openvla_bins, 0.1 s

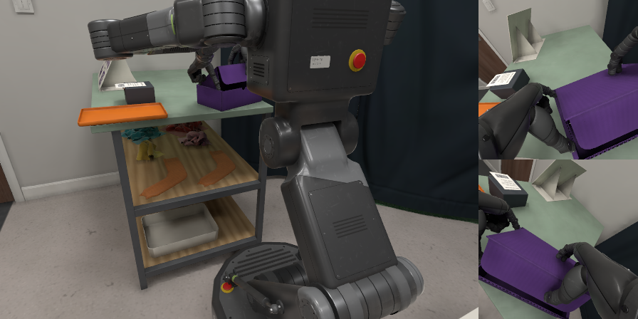R 0 -372 1185, -8 92 39, -71 -33 62, 76, tips 15 2 125, 24 92 125, 7 93 125, -10 40 66, -21 39 60. L -122 -295 1122, 24 71 66, 71 33 -62, 69, tips 15 12 122, 16 -101 125, 6 -44 75, -10 -40 66, -21 -39 59. Base. Camera 1148, 2 -90 -44

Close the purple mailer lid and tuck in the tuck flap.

128 130 129 129 127 130 162 128 128 128 128 128 128 128 128 128 128 128 128 128 128 128 128 128 128 128 128 128 144 128 128 128 128 128 128 128 128 128 128 128 128 128 128 128 128 128 128
